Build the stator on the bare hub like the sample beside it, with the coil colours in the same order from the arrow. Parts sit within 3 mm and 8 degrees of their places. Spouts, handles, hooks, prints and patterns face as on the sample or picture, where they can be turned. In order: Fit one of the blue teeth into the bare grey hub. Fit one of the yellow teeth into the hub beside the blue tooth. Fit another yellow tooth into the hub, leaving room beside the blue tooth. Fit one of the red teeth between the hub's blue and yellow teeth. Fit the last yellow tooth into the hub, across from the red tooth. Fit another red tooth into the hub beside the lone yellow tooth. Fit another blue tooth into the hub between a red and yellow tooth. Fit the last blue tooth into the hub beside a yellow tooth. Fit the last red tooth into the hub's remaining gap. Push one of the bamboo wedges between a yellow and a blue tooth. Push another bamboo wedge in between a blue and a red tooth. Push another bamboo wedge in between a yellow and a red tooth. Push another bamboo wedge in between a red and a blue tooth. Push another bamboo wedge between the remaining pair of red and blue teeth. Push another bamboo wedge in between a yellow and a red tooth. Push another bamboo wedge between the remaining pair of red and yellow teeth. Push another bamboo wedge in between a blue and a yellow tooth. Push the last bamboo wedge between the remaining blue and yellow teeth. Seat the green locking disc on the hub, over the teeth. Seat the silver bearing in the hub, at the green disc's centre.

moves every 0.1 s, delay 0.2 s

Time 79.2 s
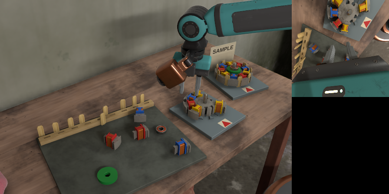C535 R530646459501600500596499471037

R437516469500505501500
R438517469500504501500
R438516469500504501500
R438516469499504501500
R438516470499504501500
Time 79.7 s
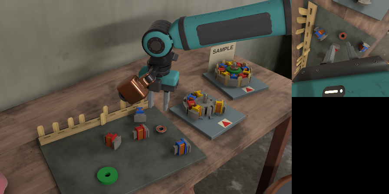C535 R505653447500600501594500465037

R441515471499504501500
R445514473500504500500
R453512476500504500500
R462510480500504500500
R473507485500504501500
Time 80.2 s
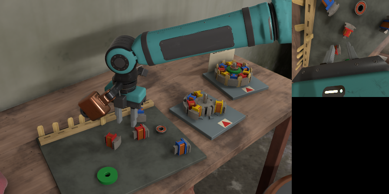C535 R481659436501600500592499460037

R482504490500504501500
R491501494500503501500
R496500497
hold
hold
